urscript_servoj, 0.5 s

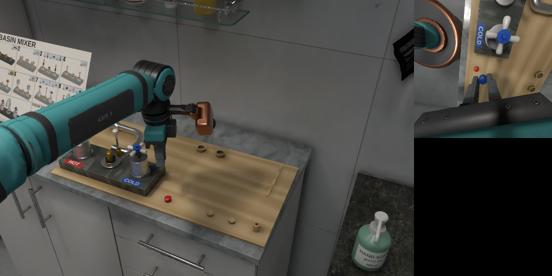R joints 18 -14 111 0 83 63, 489 -142 130, 0 -1 -100, 99 16 0, 18. Base. Camera -285 -425 779, 80 17 -58, 20 -98 -1
servoj([0.3168, -0.2458, 1.9407, -0.0075, 1.4437, 1.0983])
rq_move(213)
set_base([0.000, 0.000, 0.0000])

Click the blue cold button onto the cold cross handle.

servoj([0.1426, -0.2094, 1.8484, 0.0031, 1.5030, 1.3972])
rq_move(254)
set_base([0.000, 0.000, 0.0002])
